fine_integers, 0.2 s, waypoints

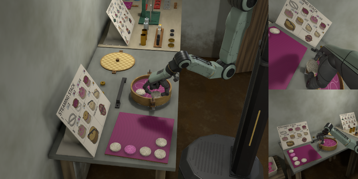R 440 260 131, -1 0 -100, 100 0 -1, 32, tips 21 21 132, 22 91 133, 8 54 76, -13 52 67. Base. Camera 175 1644 1214, 22 -77 -60, -96 -27 0
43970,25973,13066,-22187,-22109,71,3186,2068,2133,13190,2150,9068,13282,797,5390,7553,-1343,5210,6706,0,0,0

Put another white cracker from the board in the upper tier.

45906,22058,12566,-20760,-23567,-2,1647,2124,2744,13117,2229,8455,13152,800,5309,7616,-1342,5219,6709,2,-1,-3
